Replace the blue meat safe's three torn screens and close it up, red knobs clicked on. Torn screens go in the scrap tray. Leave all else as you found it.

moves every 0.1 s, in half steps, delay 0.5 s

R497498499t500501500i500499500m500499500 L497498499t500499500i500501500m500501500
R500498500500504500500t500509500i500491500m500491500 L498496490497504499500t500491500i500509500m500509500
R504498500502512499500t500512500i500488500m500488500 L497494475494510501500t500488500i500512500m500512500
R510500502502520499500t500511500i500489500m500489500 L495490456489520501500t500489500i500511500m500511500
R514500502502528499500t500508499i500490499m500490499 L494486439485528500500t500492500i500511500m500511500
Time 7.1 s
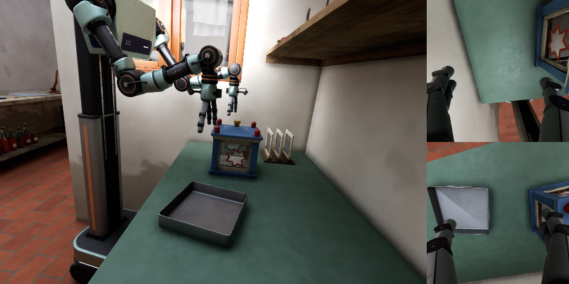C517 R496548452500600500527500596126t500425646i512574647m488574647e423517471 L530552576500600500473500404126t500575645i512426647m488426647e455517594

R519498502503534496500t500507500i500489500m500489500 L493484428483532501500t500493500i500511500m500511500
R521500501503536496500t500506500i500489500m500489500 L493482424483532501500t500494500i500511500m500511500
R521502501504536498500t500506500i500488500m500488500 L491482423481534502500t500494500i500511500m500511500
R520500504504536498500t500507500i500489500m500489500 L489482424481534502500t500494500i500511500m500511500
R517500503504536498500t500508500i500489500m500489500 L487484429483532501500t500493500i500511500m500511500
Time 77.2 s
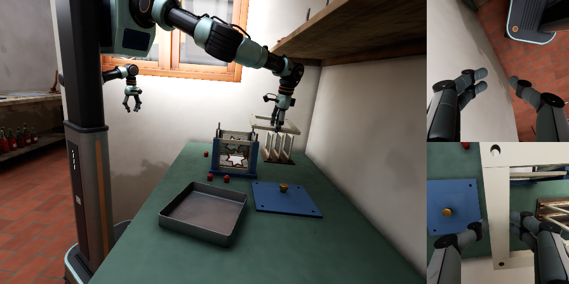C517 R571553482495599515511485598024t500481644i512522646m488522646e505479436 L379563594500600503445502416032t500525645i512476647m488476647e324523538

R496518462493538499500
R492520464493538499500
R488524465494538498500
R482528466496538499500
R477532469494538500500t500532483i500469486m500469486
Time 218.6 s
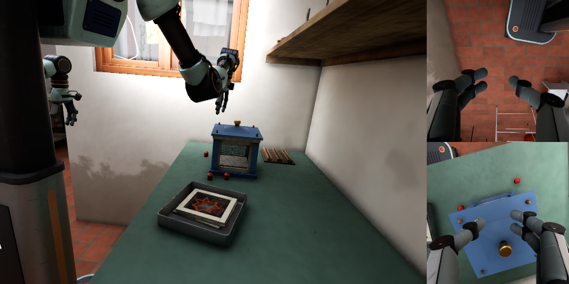C517 R509542512491599512529491595037t500472646i512527647m488527647e492512434 L347563481499600503484502401032t500525645i512476647m488476647e321523407

hold
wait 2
B501501498
B502504493
B505508485
B508512477
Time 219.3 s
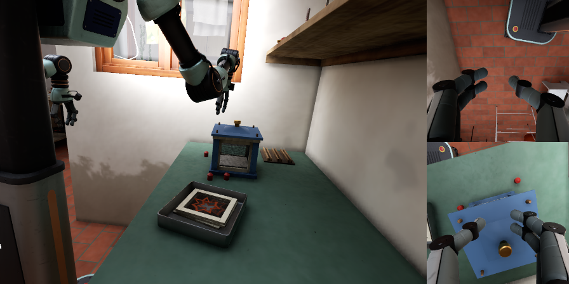C517 R510542512491599512529491595038t500472646i512527647m488527647e492512434 L347563481499600503484502401032t500525645i512476647m488476647e321523407

B511516469
B513520461
B516523455
B519527447
B521530440
B522532436
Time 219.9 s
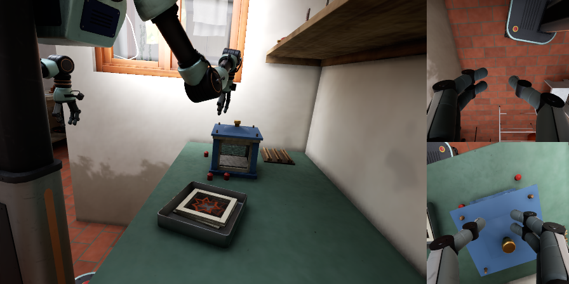C517 R512542509491599513533491594038t500472646i512527647m488527647e491512432 L348563485499600503480503402032t500525645i512476647m488476647e319523412

B525534431
B526536428
B527538424
B529539421
B530540418
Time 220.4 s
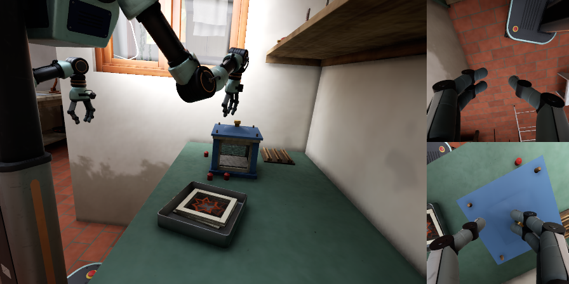C517 R520542499494599514550491586038t500472646i512527647m488527647e485512426 L355563505499600503463502407032t500525645i512476647m488476647e312523438

B530540419
B530541417
B530541417
B530540418
B529539420
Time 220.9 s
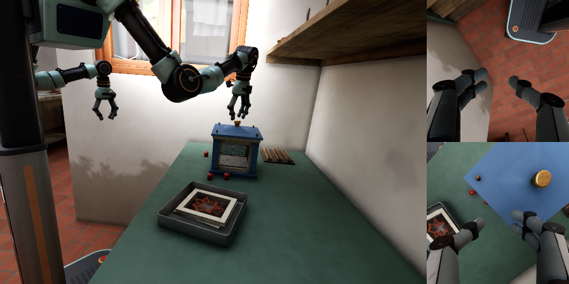C517 R528542479498599515572491569038t500472646i512527647m488527647e475512420 L371563531500600503438503421032t500525645i512476647m488476647e312523479

B527537425
B526537426
B524534432
B522531437
B521530441
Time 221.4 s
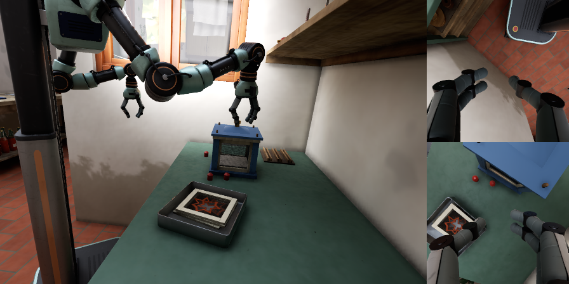C517 R530542457503599515590491543038t500472646i512527647m488527647e461512416 L397563554501600503417502444032t500525645i512476647m488476647e325523523

B518526449
B516523455
B513519463
B510515470
B507511477
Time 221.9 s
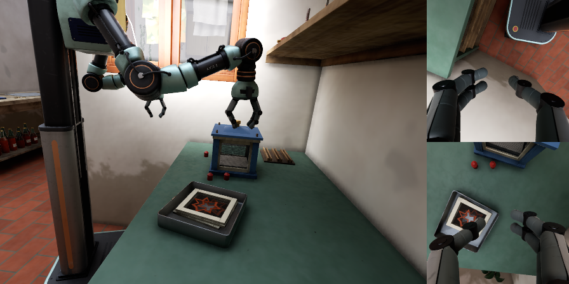C517 R527542437507599514598491518038t500472646i512527647m488527647e449512416 L424563567502600502405502468032t500525645i512476647m488476647e346523556

B505507485
hold
hold
hold
hold
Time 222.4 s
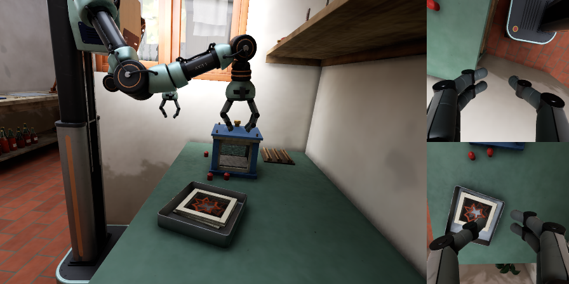C517 R522542427509599513600491502038t500472646i512527647m488527647e442512418 L442563571502600502401502484032t500525645i512476647m488476647e363523572

hold
hold
R494512515502504500500 L518510498496496499500t500503500i500497500m500497500
R486530528506508499500 L539520493493490495500
R478550545510514499500 L563530487489484493500i500497500
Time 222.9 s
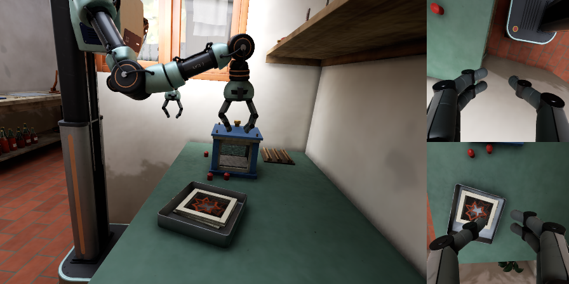C517 R521542424509599512600491499038t500472646i512527647m488527647e441512418 L445563571502600502401502486032t500525645i512476647m488476647e366523575

R472562558512518500500 L582538481485478492500
R468568565514518500500 L590540480485476490500
R469572567516520500500 L594540479483476490500
R467574567516520502500 L596540477481476491500
R467572567516520502500 L592542477481476491500
